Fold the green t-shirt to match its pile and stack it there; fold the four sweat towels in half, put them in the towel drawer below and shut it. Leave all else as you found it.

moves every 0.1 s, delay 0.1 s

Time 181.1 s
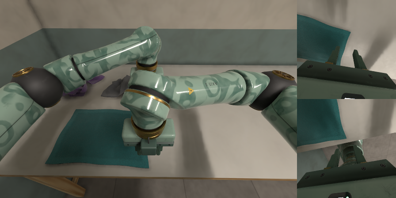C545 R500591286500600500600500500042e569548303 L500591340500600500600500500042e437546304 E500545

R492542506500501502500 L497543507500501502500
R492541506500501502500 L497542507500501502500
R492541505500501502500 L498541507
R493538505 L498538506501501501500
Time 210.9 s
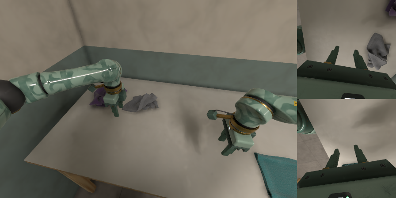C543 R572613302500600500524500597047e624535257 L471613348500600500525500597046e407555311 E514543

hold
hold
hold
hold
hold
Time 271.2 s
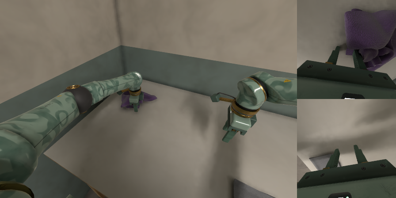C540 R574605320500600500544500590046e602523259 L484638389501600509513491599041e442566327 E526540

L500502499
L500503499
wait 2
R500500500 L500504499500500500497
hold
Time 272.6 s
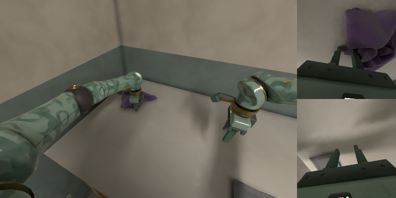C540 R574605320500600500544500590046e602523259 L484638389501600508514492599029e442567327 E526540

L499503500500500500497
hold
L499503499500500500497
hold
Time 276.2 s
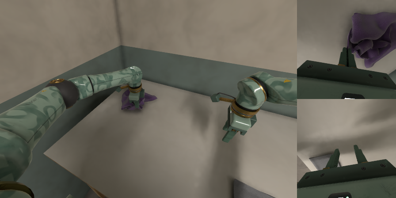C540 R575605320500600500544500590046e602523259 L486626381502600508513492599002e431561327 E526540

R500480499e500490495 L500480499e504493493
R499475499e498485495 L500474499501501500500e505487492
R499474499e497483496 L499474499e505486493
R500477500e497483496 L499477500e506486494
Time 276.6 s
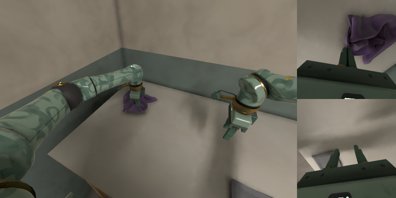C540 R576604322500600500544500590046e603525259 L487625383502600509514491599002e434564327 E526540

R500481500e497486497 L500481499e508487494
R500487499e497489498 L500487500e510489493
Re498496499 L500495499500500501500e508497495
R500500500
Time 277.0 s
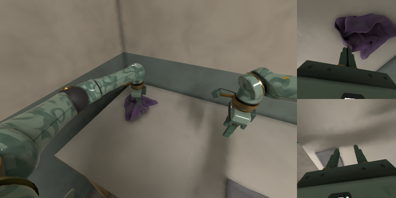C540 R577605325500600500544500590046e603528261 L488626386502600509514491599002e438568327 E526540

hold
hold
hold
R498497496501497499500 L501492498500497499500
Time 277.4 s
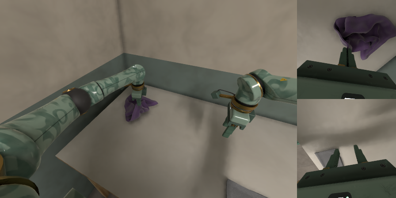C540 R577606325500600500544500590046e603529261 L488627386501600508514492599002e439569327 E526540

R496496493503493499500 L502485498501495498500
R494494490504490498500 L503478497501493497500
R493492488505488497500 L504473495501490496500
R493491488505486497500 L505471495501489496500
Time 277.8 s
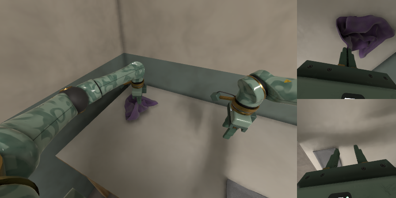C540 R576604323502600504536496593046e605527259 L489621386503600509507490599002e437567327 E526540

R492492488505486498500 L505472495501490496500
R492492489505486498500 L506472495501490496500
R492493489505487497500 L506472494501489496500
R492493489505487497500 L507472493501489496500
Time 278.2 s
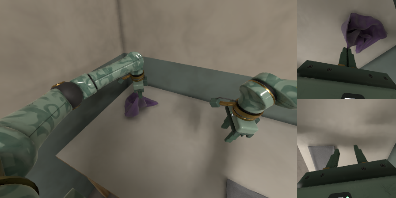C540 R572601318504599513515487598046e608522254 L491609384507599512490488599002e433563328 E526540

R492493489505486497500 L507472494501490496500
R493492490505486497500 L508473494501490496500
R493493491505487497500 L508473493500490496500
R493493491504487497500 L508472492499489496500
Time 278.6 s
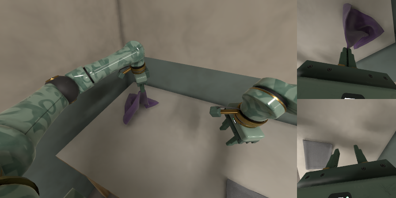C540 R569598314505598521496479598046e611519251 L494599382511598515476488596002e431558329 E526540

R492494492504487496500 L508472492498488496500
R492494492505487495500 L509472492497488495500
R491493493505487495500 L510471491497489495500
R491493494504487495500 L511470490497489495500
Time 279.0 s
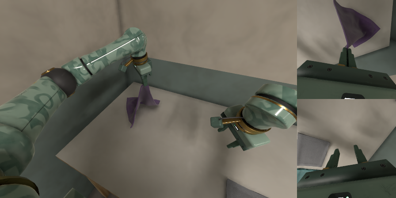C540 R566595310506595530473473592046e611516248 L498585378515598515457492590002e432552330 E526540

R491494495504487495500 L512471489496488495500
R491495495505487495500 L513471489496488495500
R490494495505487494500 L514472489496488495500
R489494495505487494500 L514472488496488495500
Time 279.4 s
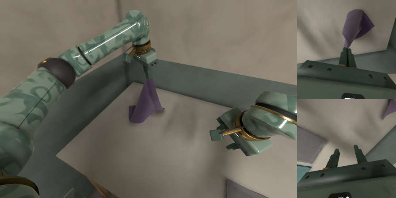C540 R562593308507592538453470583046e611512247 L503573373520597514442500581002e433544331 E526540

R489494496505487495500 L513473488497488495500
R489494497505487495500 L514475489497489495500
R490494496504487495500 L515476488496489495500
R490494496504488494500 L515478488496488496500
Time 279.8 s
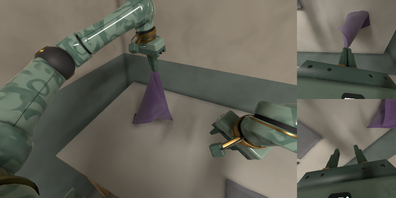C540 R558590306507589545437468571046e609509247 L508562369524596513430508571002e436537331 E526540

R490494496504488493500 L515480489496488496500
R489494497504488492500 L515481489495489497500
R489494497503489491500 L516481488495489498500
R490494497503489491500 L516481487495489498500
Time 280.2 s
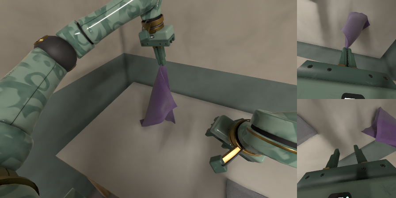C540 R552588305506585553420473554046e606505248 L516552364527596511418517555002e440530331 E526540

R490494497503488492500 L516482487495489497500
R489494498504488492500 L517483487495489497500
R488494498504489491500 L518484487495489498500
R488494498503489491500 L518485486495489498500
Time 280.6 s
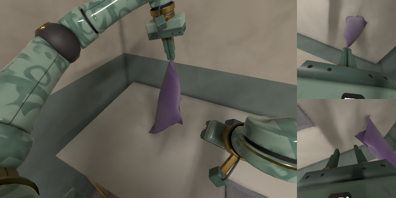C540 R548585304507581558409482537046e600501250 L523545358529595508411523539002e445523330 E526540

R488494498503488491500 L518486487495488498500
R488494499504488492500 L519486487495488498500
R488494499504489492500 L519488486495489498500
R490495499503492493500 L515490489496492498500
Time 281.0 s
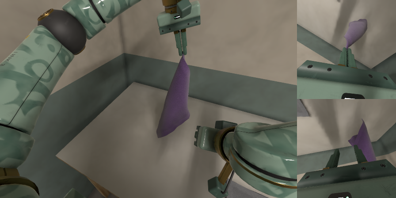C540 R543583303508577564402493520046e593496252 L531539353530595506406528521002e452517328 E526540

R493497499501494495500 L510494493498495499500
R496498500 L505497496499497499500
hold
hold
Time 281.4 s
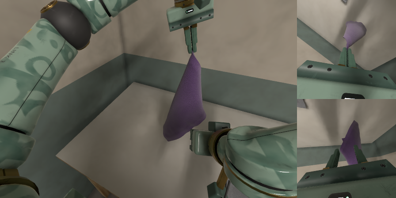C540 R540582303507575566401500511046e589494253 L536536349531595505405530511002e456514327 E526540

hold
E492498
E472493
E448487
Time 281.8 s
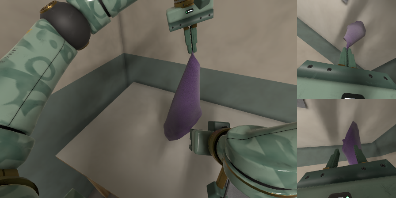C540 R539581303507575566400500510046e589494253 L536536349531595505405531510002e455515326 E526540

E437484
E448487
hold
hold
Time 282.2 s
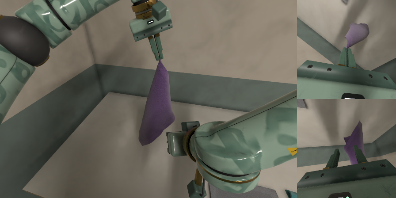C537 R523583309494575566400500490046e582495270 L511538353529595511405530492002e436516315 E514537

hold
hold
hold
hold
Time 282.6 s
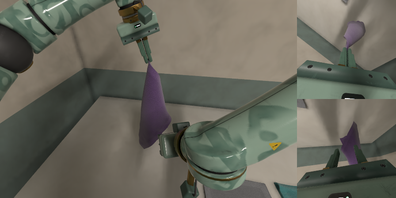C536 R517583310489575566401500483046e579495275 L502538354529595513406530485002e430516310 E510536

hold
hold
hold
hold
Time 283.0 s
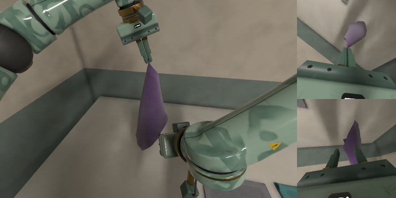C536 R517583310489575566401500483046e579495275 L502538354529595513406530485002e430516310 E510536

hold
hold
hold
hold
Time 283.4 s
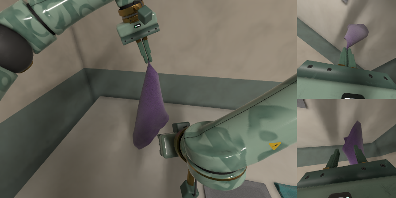C536 R517583310489575566401500483046e579495275 L502538354529595513406530485002e430516310 E510536

hold
hold
hold
hold
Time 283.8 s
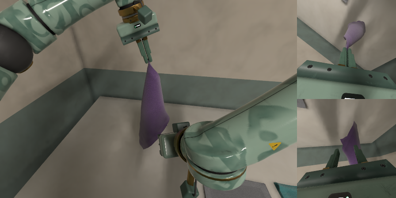C536 R517583310489575566401500483046e579495275 L502538354529595513406530485002e430516310 E510536

hold
hold
hold
hold
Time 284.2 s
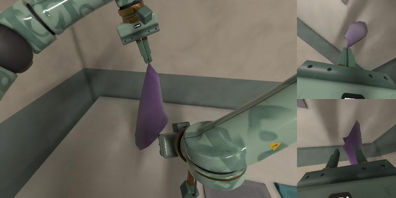C536 R517583310489575566401500483046e579495275 L502538354529595513406530485002e430516310 E510536

hold
hold
hold
hold
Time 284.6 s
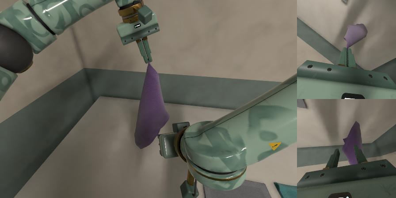C536 R517583310489575566401500483046e579495275 L502538354529595513406530485002e430516310 E510536

hold
hold
hold
hold
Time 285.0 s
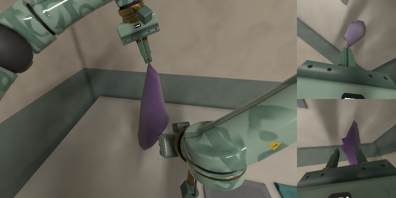C536 R517583310489575566401500483046e579495275 L502538354529595513406530485002e430516310 E510536

hold
hold
hold
hold
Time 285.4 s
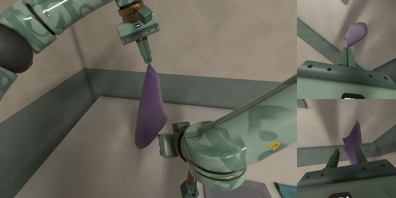C536 R517583310489575566401500483046e579495275 L502538354529595513406530485002e430516310 E510536

hold
hold
hold
hold
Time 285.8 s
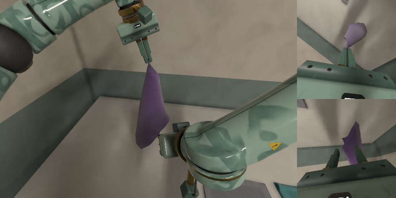C536 R517583310489575566401500483046e579495275 L502538354529595513406530485002e430516310 E510536

hold
hold
hold
hold
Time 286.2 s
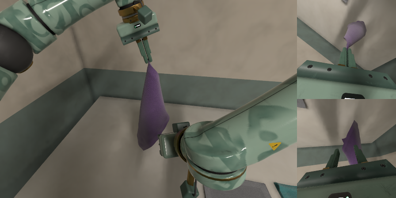C536 R517583310489575566401500483046e579495275 L502538354529595513406530485002e430516310 E510536

L500499499501504501500
L500499499502508502500
L500500500504513503500
L501500500505516504500
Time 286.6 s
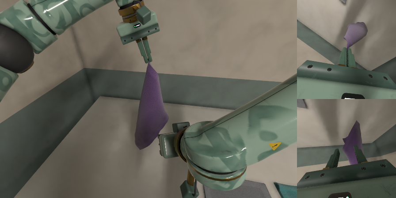C536 R517583310489575566401500483046e579495275 L502538354528595513405529491002e431516310 E510536

L501500499505517504500
L500499499505518504500
L500499499506518504500e505506503
L500500499506517504500
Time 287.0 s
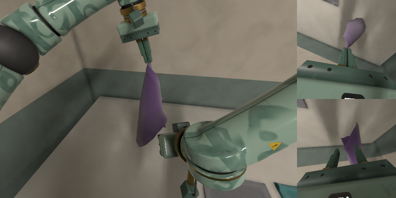C536 R517583310489575566401500483046e579495275 L502538354526596513404523518002e432517311 E510536

L500501499505517504500
L500500499505518504500
L501499499505518504500
L501500500506517504500
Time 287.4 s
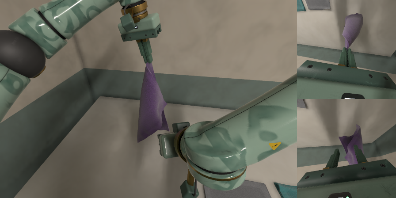C536 R517583310489575566401500483046e579495275 L502538354524596514410517541002e434520312 E510536

L500500500506517504500
L500499499505518504500
L500500499505518504500
L500500500505517504500
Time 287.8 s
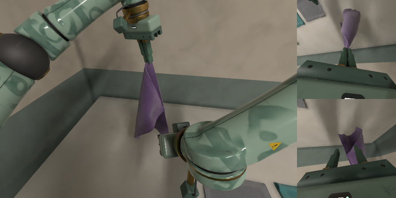C536 R517583310489575566401500483046e579495275 L502538354522596516426506567002e435521312 E510536

L500499500505517504500
L500499499505518504500
L500500499505518504500
L500500499505518504500e505507503
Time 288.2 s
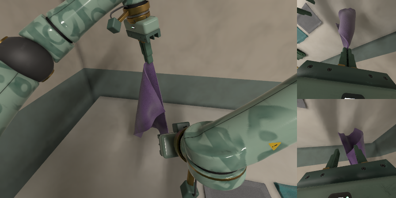C536 R517583310489575566401500483046e579495275 L502538354521596517446497584002e436523313 E510536

L500499499504518505500
L500499499504518505500
L500500499504518504500
L500500499504517504500e501500501
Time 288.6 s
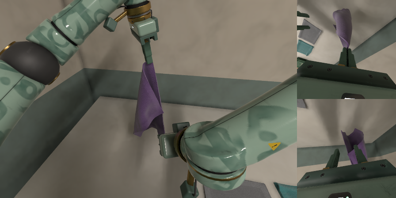C536 R517583311489575566401500483046e579496275 L502538354519596518468489594002e439525313 E510536

L500499500504517504500
L500499499504518504500e499499500
L500499499504518504500e497499498
L499499500505518504500
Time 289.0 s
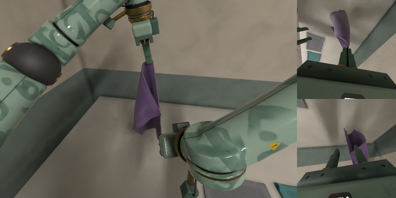C536 R517583310489575566401500483046e579495275 L502538354518597519499481598002e439525313 E510536

L499499500504518504500
L500500499504518504500e498499500
L500500499504518504500
L500499499504517503500
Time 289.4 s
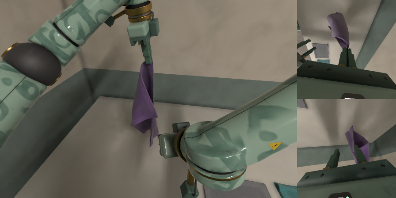C536 R517583310489575566401500483046e579495275 L502539354518596520527476593002e439525313 E510536

L500499500503513503500
L500499500503509502500e498498500
L500499499502505501500
hold
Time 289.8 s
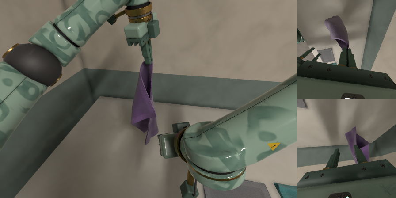C536 R517583311489575566401500483046e579496275 L502538354517596521545474585002e439526314 E510536

R500499499 L500499499
hold
hold
hold
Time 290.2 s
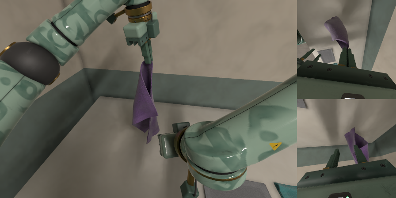C536 R517583310489575566401500483046e579495275 L502538354518596521547473584002e438525313 E510536

hold
hold
hold
hold
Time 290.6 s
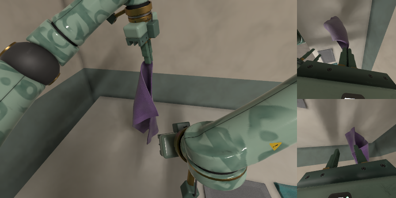C536 R517583310489575566401500483046e579495275 L502538354518596521547473584002e438525313 E510536

hold
hold
hold
hold
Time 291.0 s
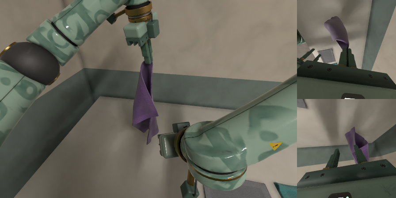C536 R517583310489575566401500483046e579495275 L502538354518596521547473584002e438525313 E510536

hold
hold
hold
hold
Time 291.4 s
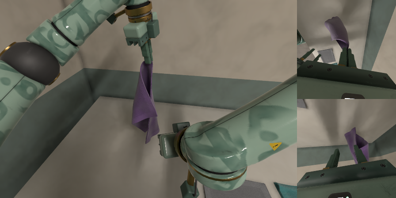C536 R517583310489575566401500483046e579495275 L502538354518596521547473584002e438525313 E510536

hold
R500498503502496501500
R499497508504492502500
R498496512505488503500
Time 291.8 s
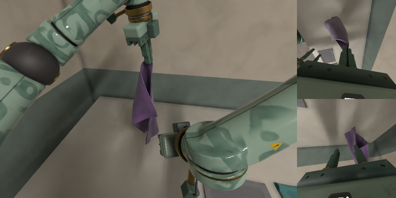C536 R517583311487574566402500481046e580496275 L502538354518596521547473584002e438525313 E510536

R498495515505485503500
R498495516506484504500
R498495515506484504500
R497494515506484504500e532523497
